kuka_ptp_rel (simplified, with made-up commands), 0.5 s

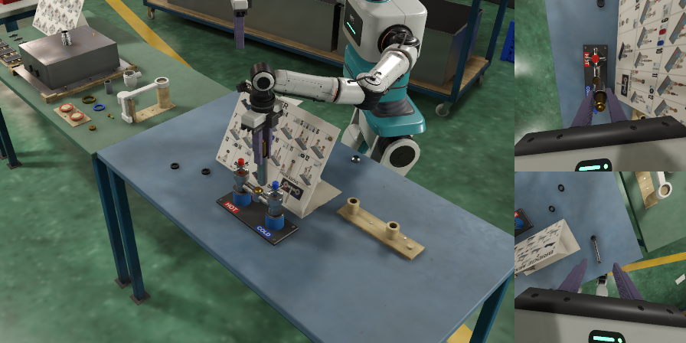R joints 111 5 -87 53 -76 106 -130, 538 -41 344, 0 0 -100, 0 -100 0, 62. L joints 90 55 -73 58 -99 105 135, 536 489 221, -1 0 -100, -74 -68 1, 29. Torso joints 378. Base. Camera 739 1784 1168, -11 -79 -61, -99 14 0

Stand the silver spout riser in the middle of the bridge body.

R: PTP_REL {A1 -0.02, A2 -0.03, A3 0.00, A4 -0.08, A5 -0.02, A6 0.00, A7 -0.05}
L: PTP_REL {A1 -1.02, A2 -2.45, A3 -0.57, A4 -3.84, A5 -0.88, A6 -1.93, A7 0.21}
L: GRIP(17.9)
